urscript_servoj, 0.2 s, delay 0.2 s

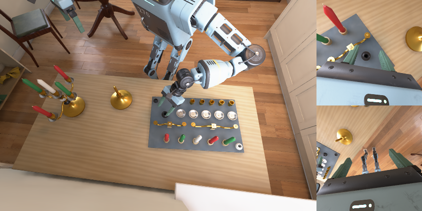R joints 125 21 -71 85 -79 114 -111, 489 -93 405, 0 0 -100, 0 -100 0, 110. L joints -5 74 13 130 50 -56 34, 426 407 116, 58 -7 -81, -13 -99 -1, 60. Torso joints 443. Base. Camera 659 614 837, -29 -31 -91, -69 72 -3
servoj([2.1877, 0.3601, -1.2364, 1.4892, -1.3751, 1.9908, -1.9347]) # right
rq_move(0) # right
servoj([-0.0949, 1.2945, 0.2205, 2.2697, 0.8651, -0.9841, 0.5926]) # left
rq_move(117) # left
set_torso([0.443])
set_base([0.000, 0.000, 0.0000])

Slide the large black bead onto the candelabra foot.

servoj([-0.1133, 1.1922, 0.1348, 2.2178, 0.7126, -0.8529, 0.5509]) # left
set_base([0.000, 0.000, 0.0005])
